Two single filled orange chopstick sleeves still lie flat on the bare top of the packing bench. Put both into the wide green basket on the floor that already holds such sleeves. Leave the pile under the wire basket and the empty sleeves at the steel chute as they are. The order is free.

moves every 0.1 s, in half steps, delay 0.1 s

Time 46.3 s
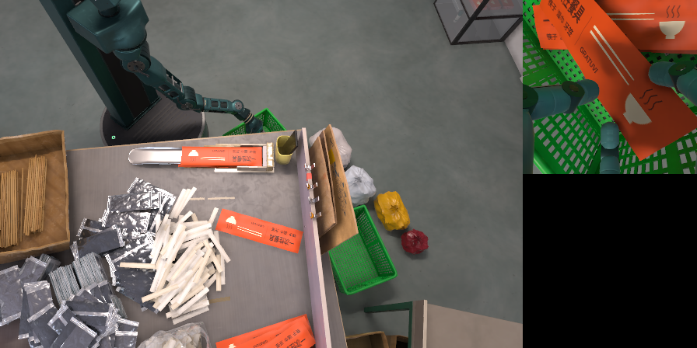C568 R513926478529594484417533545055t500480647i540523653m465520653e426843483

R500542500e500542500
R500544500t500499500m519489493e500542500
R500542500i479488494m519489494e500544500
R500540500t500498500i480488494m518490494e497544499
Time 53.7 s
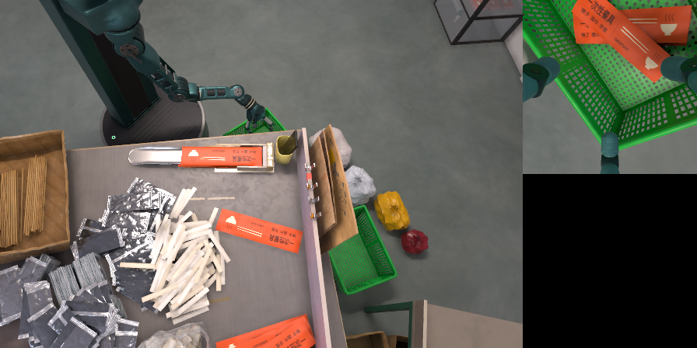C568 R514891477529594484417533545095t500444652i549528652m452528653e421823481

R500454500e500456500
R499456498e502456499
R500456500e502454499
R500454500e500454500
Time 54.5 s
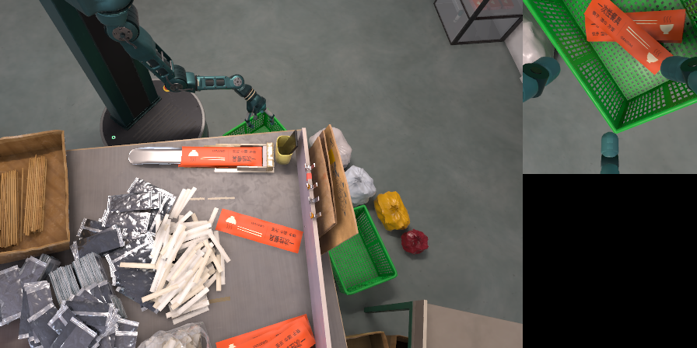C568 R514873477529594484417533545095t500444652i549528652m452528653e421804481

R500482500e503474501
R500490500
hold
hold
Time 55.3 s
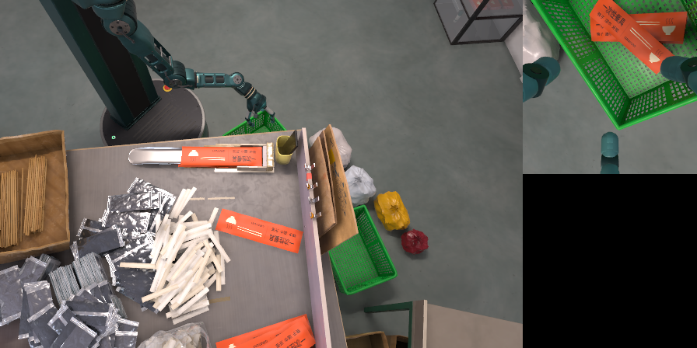C568 R515869475531594484417535543095t500444652i549528652m452528653e422798481

R508516465496482481500
R507510464496480481500
R508504463497478483500
R507498461498478485500
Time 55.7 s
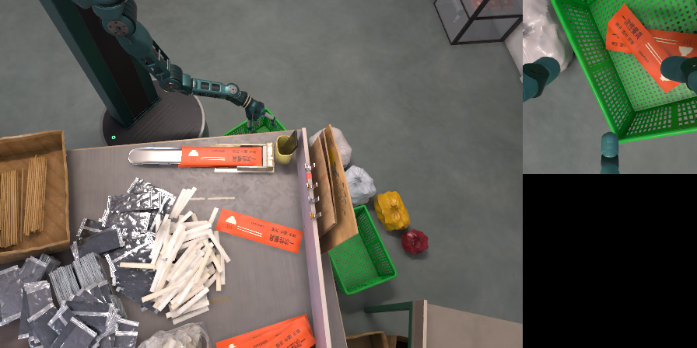C568 R517872468544589487417546531095t500444652i549528652m452528653e418800478

R507492464500478488500
R504486463499480491500
R504478463500480493500
R503472461500482496500
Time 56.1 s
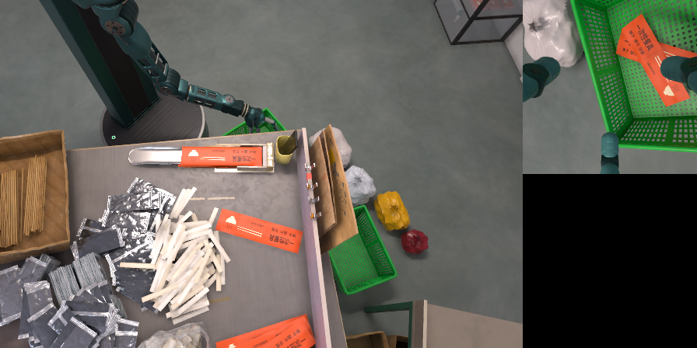C568 R519870461552585494417552519095t500444652i549528652m452528653e415801473

R500466461500482500500
R498458462500482504500
R497448460500482507500
R497434463500484507500
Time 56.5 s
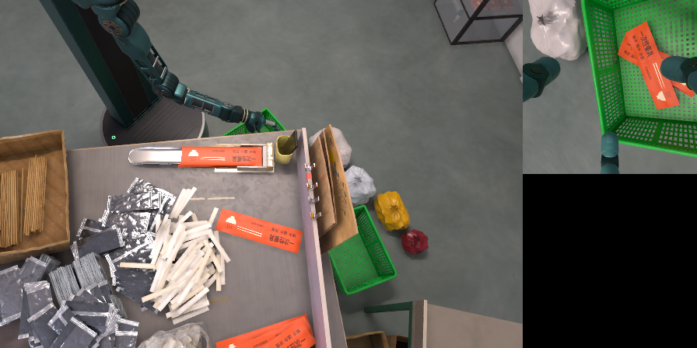C568 R519863453552585501415552507095t500444652i549528652m452528653e413801470

R497422467498486508500
R496410470497490511500
R497400471497494511500
R495394475498496508500
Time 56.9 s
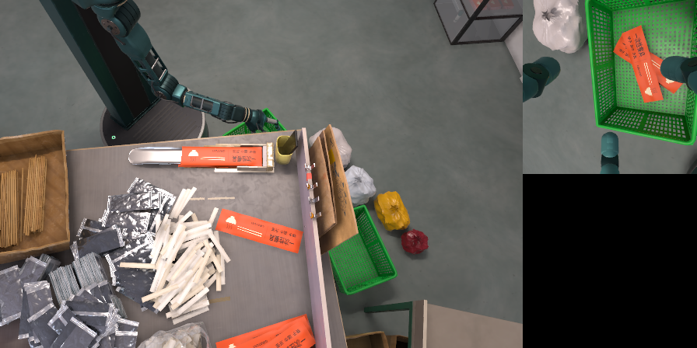C568 R518846447546589504411546499095t500444652i549528652m452528653e413801467

R494392478497498506500
R493390481497500506500
R493388481498502504500
R492388482497504502500
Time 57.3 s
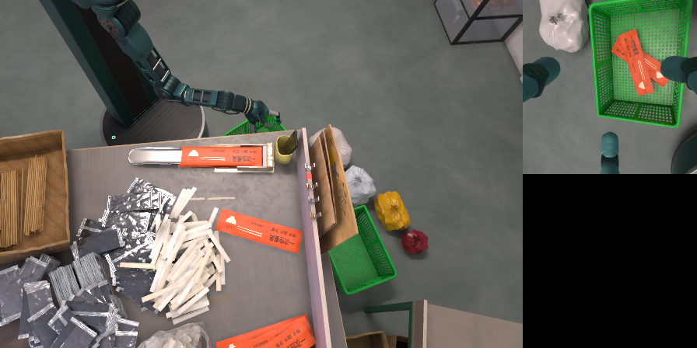C568 R516824442542591502409542497095t500444652i549528652m452528653e417799465

R492388482498504501500
R492390482498504501500
R492390479498504501500
R493392476497504499500
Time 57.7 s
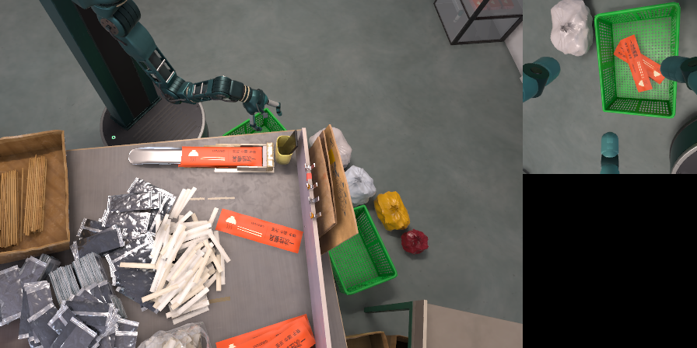C568 R514801438542591499409542499095t500444652i549528652m452528653e425796461

R493390472496502498500
R491392468496502498500
R491394464495502499500
R490398459495502499500
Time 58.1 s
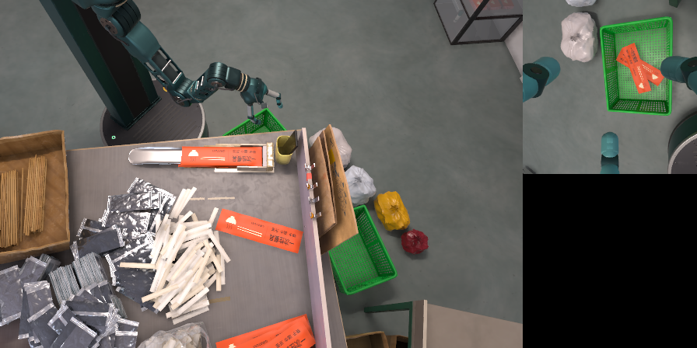C568 R513778432544590496410544500095t500444652i549528652m452528653e436789453

R490398455495502499500
R488402447495502499500
R487408438495502499500
R487416429496506498500
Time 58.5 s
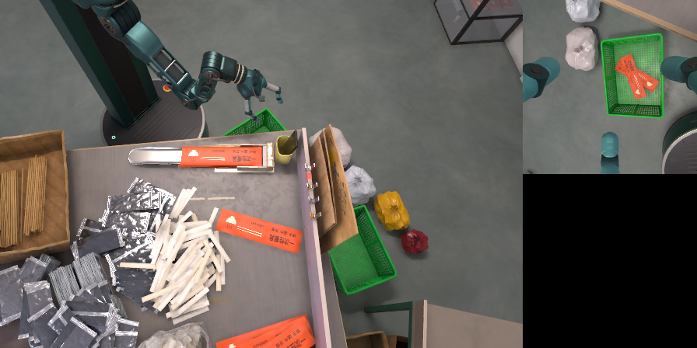C568 R511757422545589492411545500095t500444652i549528652m452528653e446776442

R485422423496508498500
R485432414498510497500
R485440407501510497500
R486452400502512496500
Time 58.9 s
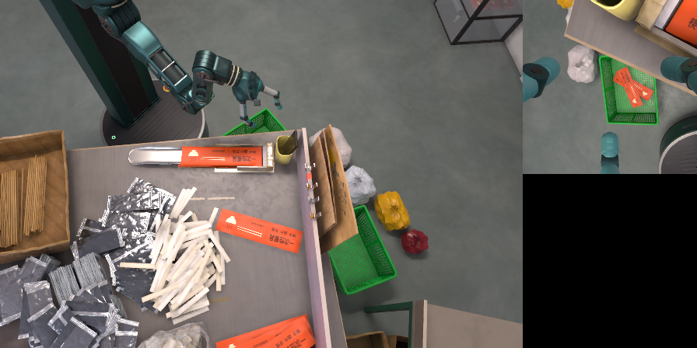C568 R508742405546588488412547504095t500444652i549528652m452528653e449763429

R487462394504514495500
R486472392503514494500
R487480390503512494500
R487488390502512492500
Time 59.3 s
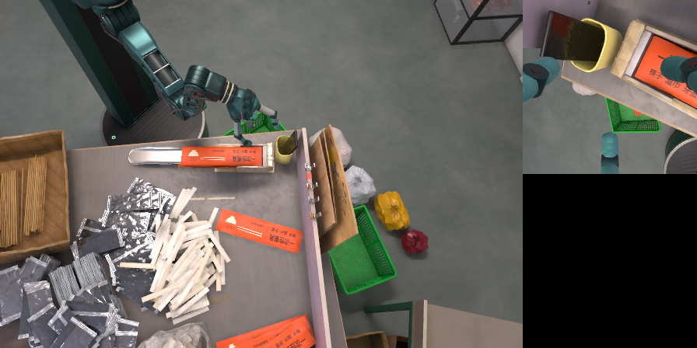C568 R505735383547587486414549513095t500444652i549528652m452528653e444753417

R486496388502512492500
R485504391499512491500
R484510389499510491500
R485518391497510490500
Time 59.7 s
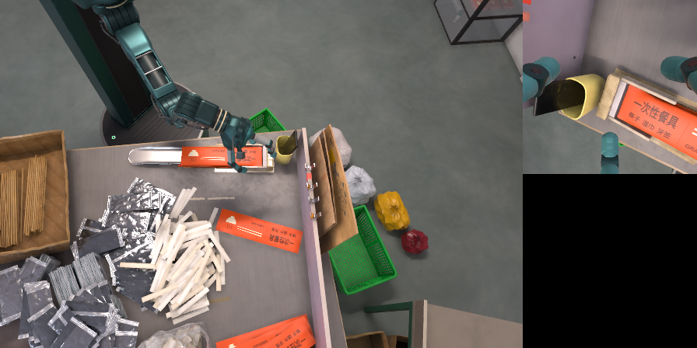C568 R503734360551585484418553521095t500444652i549528652m452528653e437747408

R484526393497512490500
R485536395497514490500
R486544400497514490500
R487552410497512490500
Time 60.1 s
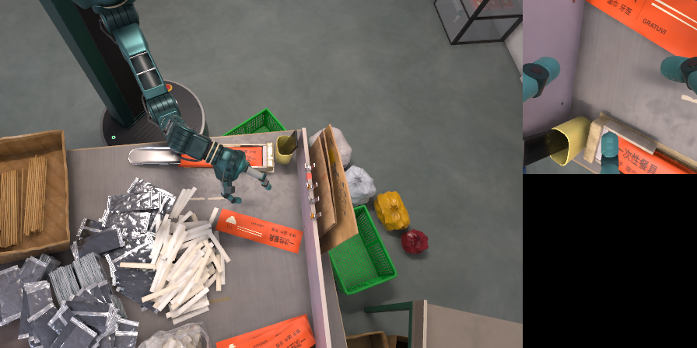C568 R500740338554581479423558527095t500444652i549528652m452528653e431742402

R490556423498512492500
R494554439496512493500
R500548456497512495500
R500532477
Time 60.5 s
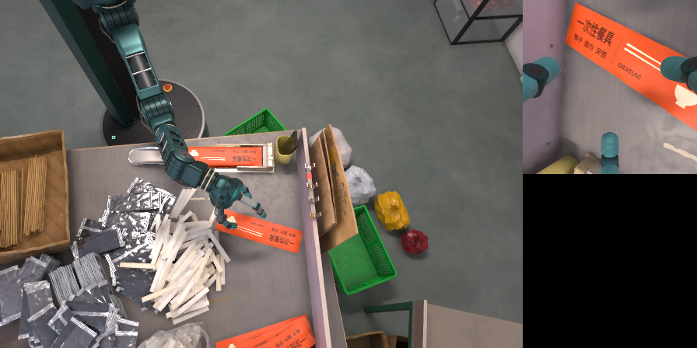C568 R498750322556578474429562532095t500444652i549528652m452528653e427739400

hold
hold
hold
hold
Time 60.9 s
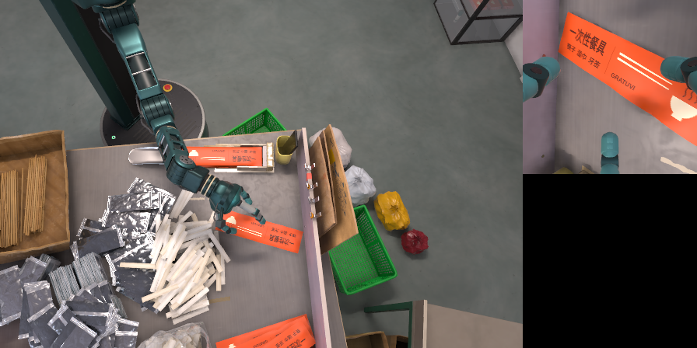C568 R498753320556578472430563534095t500444652i549528652m452528653e427739399

hold
R497518495500502500500
R491536489500504500500
R491548489
R494544494
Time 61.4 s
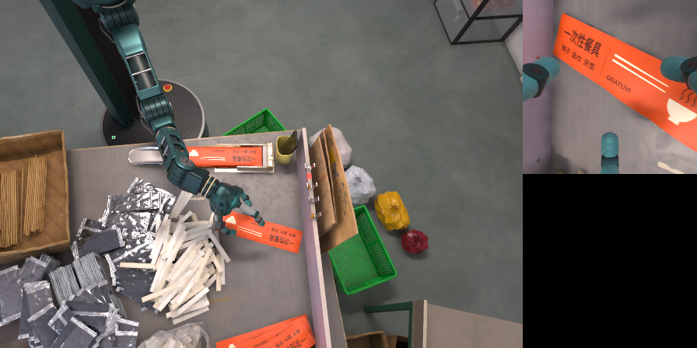C568 R497757319556578472430563535095t500444652i549528652m452528653e426741400

R496540498500502500500
R499534498
R500526500
R501518502
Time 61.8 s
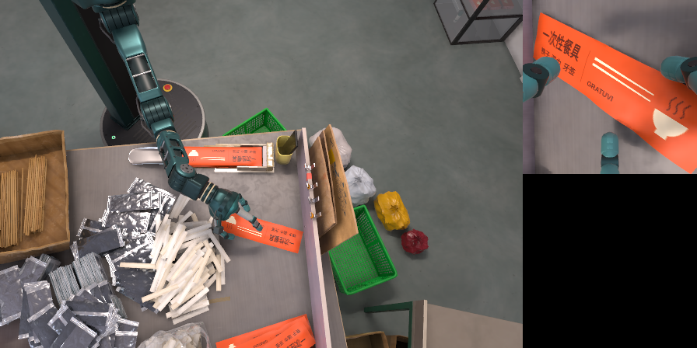C568 R496765318556578471431563536095t500444652i549528652m452528653e426744400

R500508500
R500504500
hold
Ri499500500
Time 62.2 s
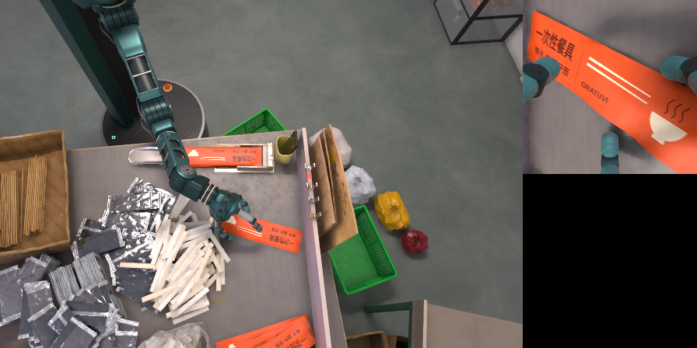C568 R496767318556578471431563536095t500444652i549528652m452528652e426745401

Rt500503500i497498500m502499500
Rt500509500i493496500m507496500
R500506500t500512500i489494500m510494500
R498506501t500512500i490494500m510494500
Rt500512500i490494500m502499500
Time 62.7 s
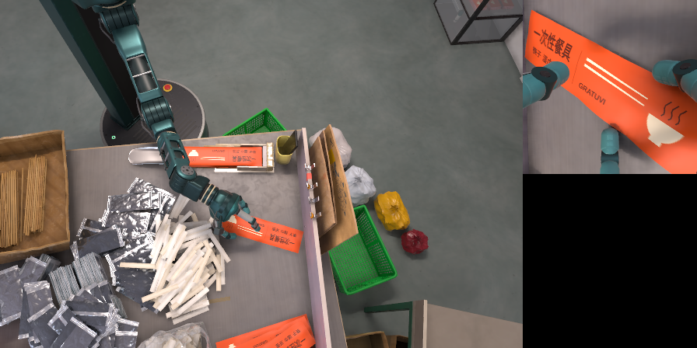C568 R496768319556578471431563536078t500454652i542524652m458524652e425745401

R498504501t500510500i490494500m499501500
R498506501t500505500i489494500
Ri497498499m505497499
R499510503t500508497i488493496m516491497
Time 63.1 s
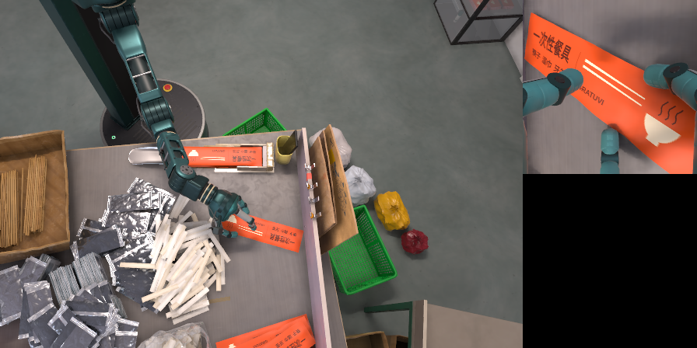C568 R496767318556578470431563535068t500465652i536521653m457525652e425746401

R499510503t500517494i478487491m527484493
Rt500521492i470483487m534481489
R498512501t500514494
R498512501t500505498
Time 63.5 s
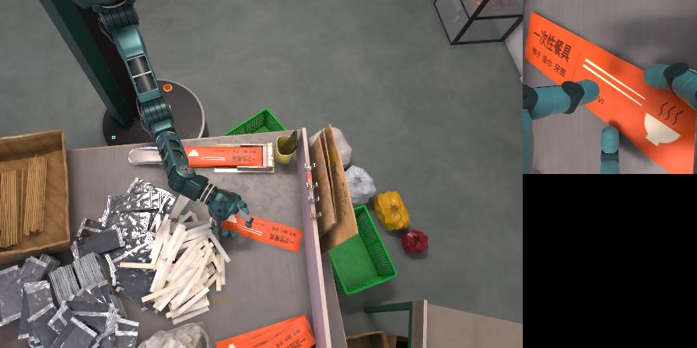C568 R496767319556578471431563535053t500484646i536521653m460523652e425746401

R498510501t500497502i473484489m529483491
R498504501t500494503i476486491m526485493
R499496503t500494503i478487492m524486494
R500484504t500495502i479488493m522487494
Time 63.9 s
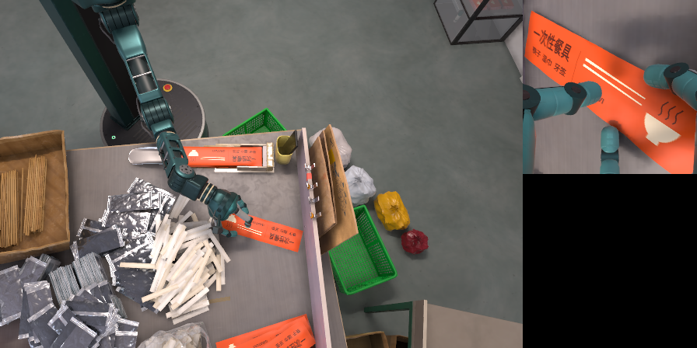C568 R495767319556578471431563535054t500482647i536521653m460523652e425747401

R500464507i480488493
R499446510t500499500i479488493
R494438510t500501499i478487492m523487493
R491440512m524486493
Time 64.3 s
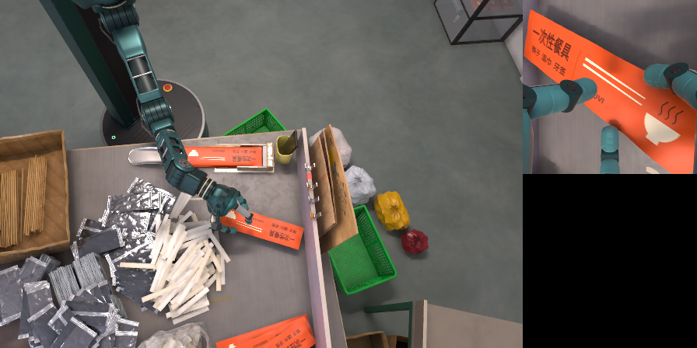C568 R495760321556578471431563536056t500479648i536521653m460523652e425747401

R491462508t500502499i477487491
Ri476486491m525485492
R500498500t500502500i475486491m526485492
Rt500501500
Ri476486491m525485492
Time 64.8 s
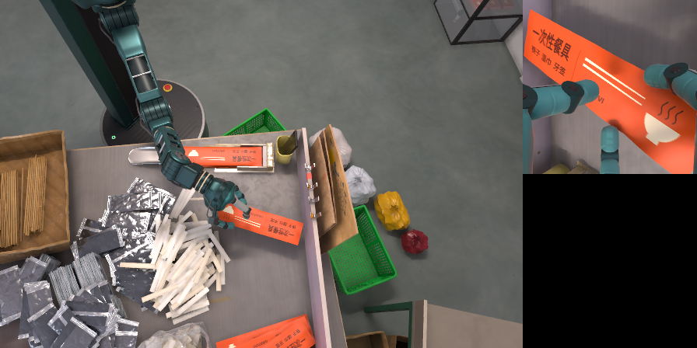C568 R494753322556578471431563536055t500481647i536521653m460523652e425745401

Rt500499500i477487491m524486492
Ri478487492m524486493
R496490509500496500500t500498501m523487494
R486468524501488502500m523487493
R477446544501482502500t500499500
R473428557501478502500
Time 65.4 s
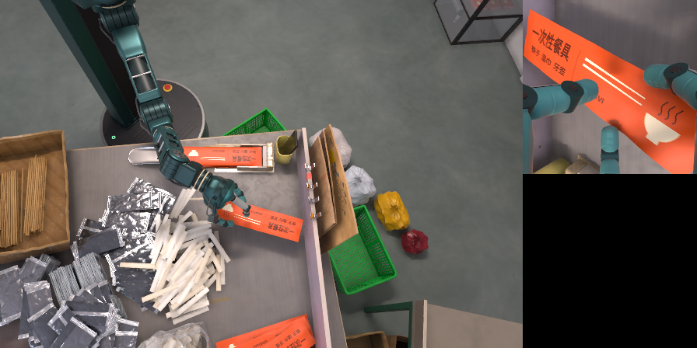C568 R493751324556578473429562533056t500480648i536521653m460523652e424745400

R474424566503476501500
R475420572504476500500t500501500i477487492m524486493
R478422578504476500500t500502500i475486491m526485492
R480424581503474498500t500503499m527485491
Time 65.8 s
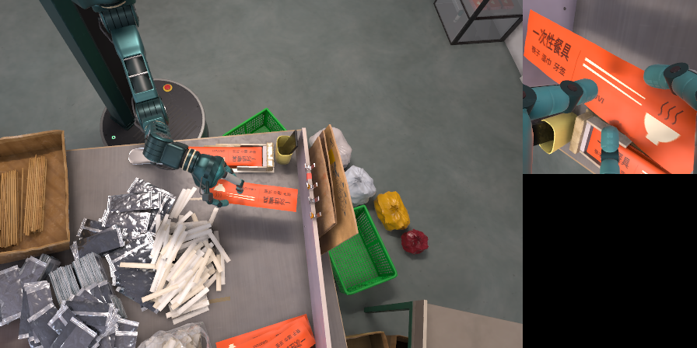C568 R487735337559579483425562522056t500479647i536521653m460523652e422743398

R484428588503474498500t500501500m526485492
R489436592503472498500i476486491m525486492
R495442598503472501500t500498501i477487492m524486493
R498452603502470503500i478487492m523487493
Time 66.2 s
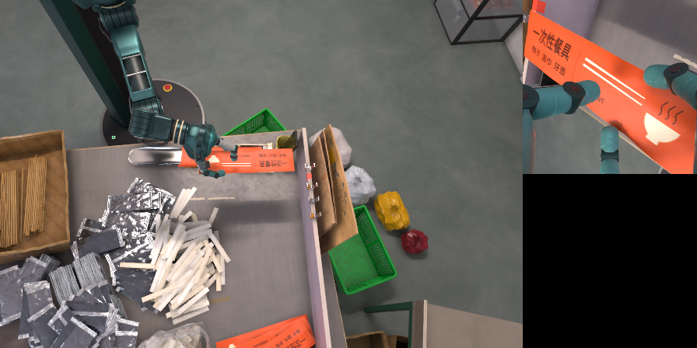C568 R484721355562578495423563510054t500481647i536521653m460523652e421740397

R505468608500470504500t500498501i479488493m522487494
R513486610499470505500
R522506610496470509500t500499500
R532524606494472510500
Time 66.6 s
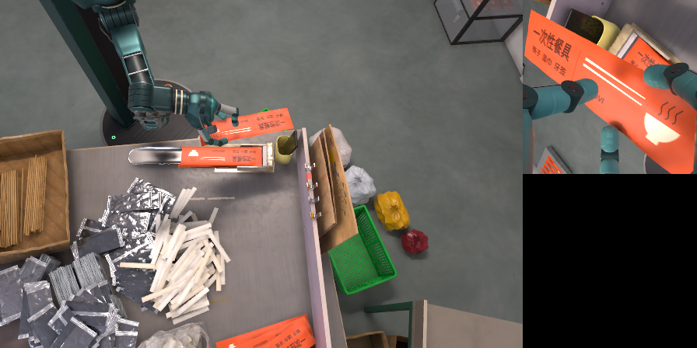C568 R484714377560580506421561493056t500479648i536521653m460523652e424738398

R539542600494476510500
R546554591496482509500m523487493
R545564582497486506500t500501499i478487492m524486493
R546572575497490506500i477487492
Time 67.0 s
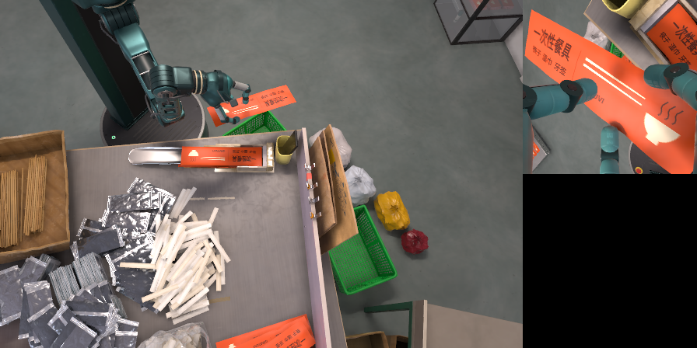C568 R491721398553584512419554477056t500479648i536521653m460523652e435745406

R543580570499494505500
R542584564500498504500t500501500i476486491m525485492
R537590560500500504500t500502500m526485492
R532594555500502504500i475486491
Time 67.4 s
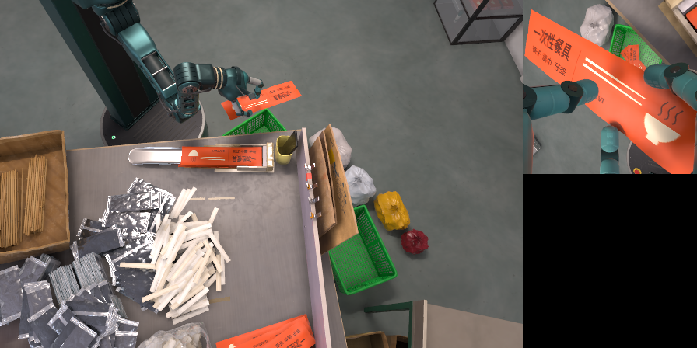C568 R500738413549586513418551473055t500480647i536521653m460523652e442759418

R528596553500504504500i476486491
R524598549501506506500t500499500i477487491m525486492
R517602546501508506500t500498500i478487492m523487493
R515604542500508504500t500497501i479488493m522487494
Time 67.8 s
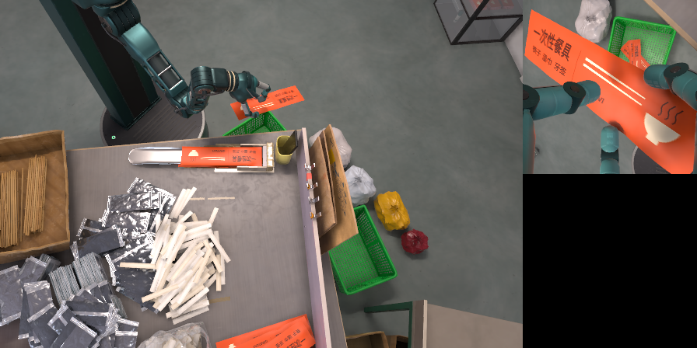C568 R506757424546588512416548475054t500482647i536521653m460523652e441774432

R513606539499508503500
R513608534500508504500t500500501i478487492m524486493
R511608531499508503500t500502499i477487491
R512608525501506502500
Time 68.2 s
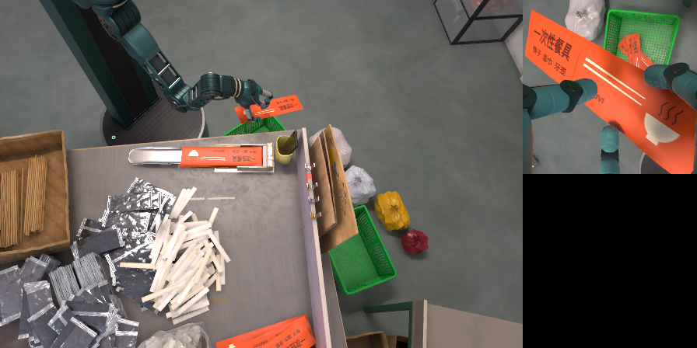C568 R509780432544589509413545480056t500479648i536521653m460523652e434787446

R512610521500506500500i477487492
R516612519500506500500t500499500
R515614517499506498500
R516612516501506497500i478487492
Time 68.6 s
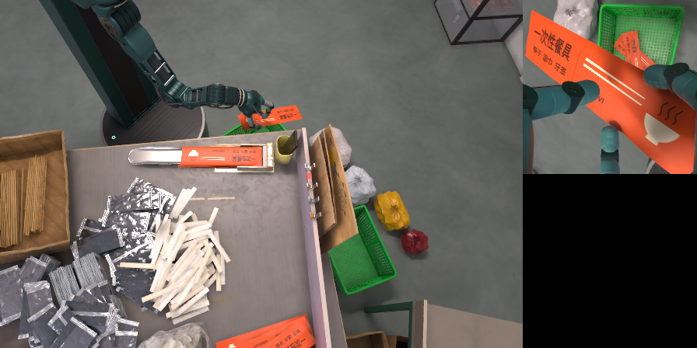C568 R511803436543590508412544484055t500481647i536521653m460523653e424796457

R515612514501506495500i477487491
R516610516503506494500t500501500i476486491m526485492
R515610517503508494500t500502500i475486491
R513608518504512491500m527485491
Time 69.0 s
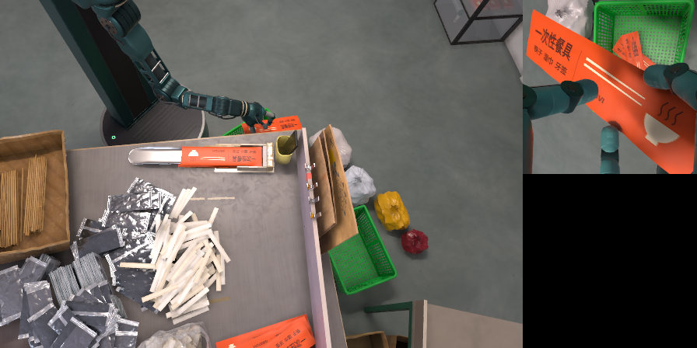C568 R515826440546589507412546488055t500480647i536521652m460523653e416800463

R512602521504514491500i476486491m526485492
R510596522504516491500t500499500i477487491m525486492
R510586524502516492500t500498500i478487492m523486493
R508580525502520492500t500497501i479488493m522487494
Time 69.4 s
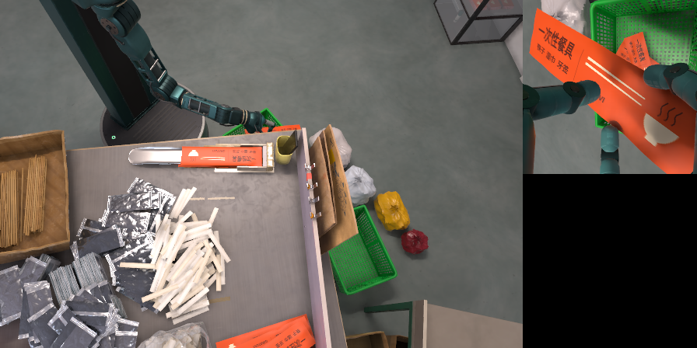C568 R517847444551586505414551498054t500481647i536521652m460523653e412801466

R507570528503522494500t500498501
R508564530502524496500t500500501i478487492m524486493
R505550525500522500500t500502500i477487492
R501536518499518503500t500502499
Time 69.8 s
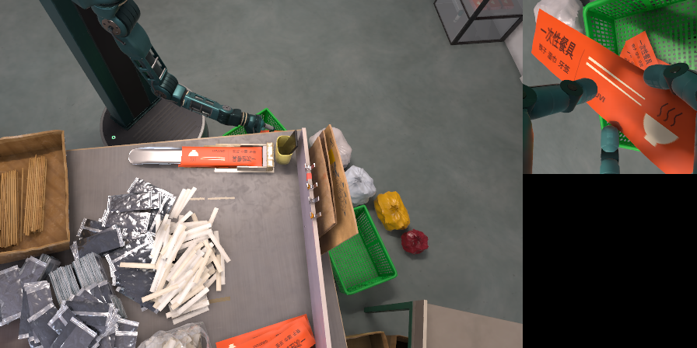C568 R519862449554584499417554511056t500479648i536521652m460523653e413801469

R504518514500512500500t500500499i478487492
R508506514501510497500t500499500i479488493m523487494
R507508512502510499500t500498501m522487494
R504516514502514503500t500499500m523487493
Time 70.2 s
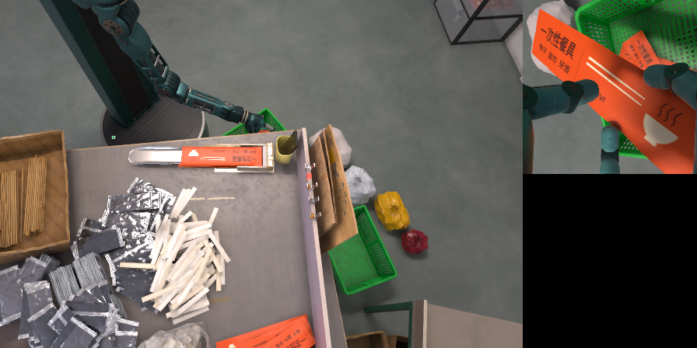C568 R520868452554584493418554520055t500480647i536521653m460523653e415801471

R500520521501520509500
R499520526501526513500
R499516531503530517500t500502499i477487491m525486492
R497508532504530519500t500503499i475486490m526485491
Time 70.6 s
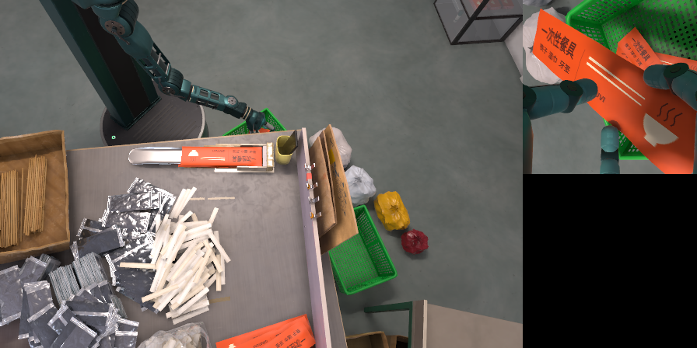C568 R520871456548587487419550531056t500479647i536521653m460523653e419799473

R496500533504528519500i475485490m527484491
R495494531506524518500
R495488528506520518500t500499500i476486491m526485492
R496488521505516513500t500499501i477487492m525486493
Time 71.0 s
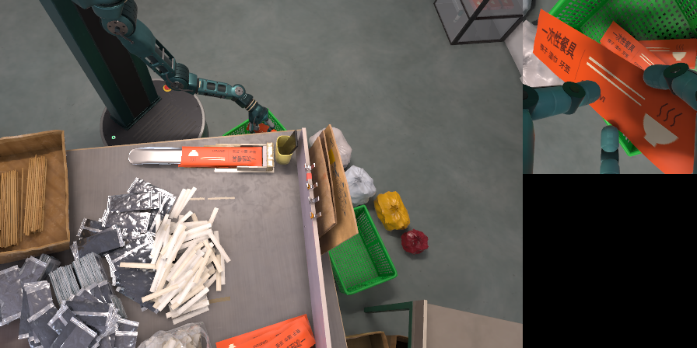C568 R518872462534592481422539549054t500482646i536521652m460523653e426797478

Rt500498501
R501498502i478487492m524486493
R502498499501500502500m523487493
hold
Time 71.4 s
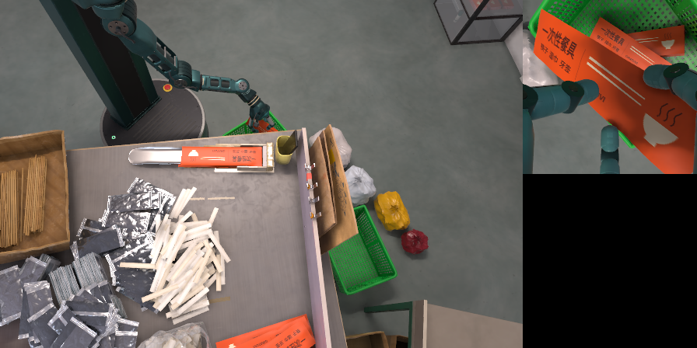C568 R518871465527594481423533555055t500480647i536521652m460523653e428796479

R500500500i479488492
hold
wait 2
R500502500
R500510500e500510500
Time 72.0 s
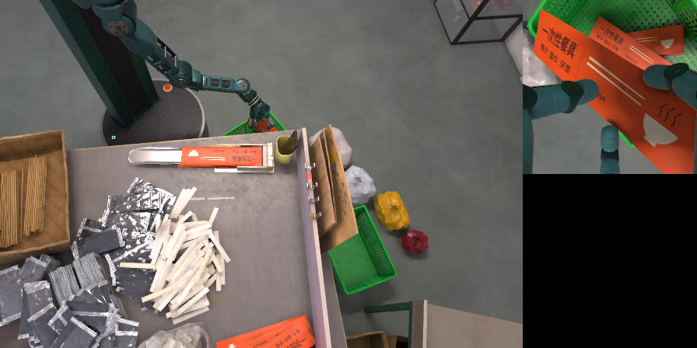C568 R518870465526595481423532555055t500480647i536521652m460523653e429796479

R500522500e498524501
R500538500e498538501
R500550500e503542501
R500556500e505542501
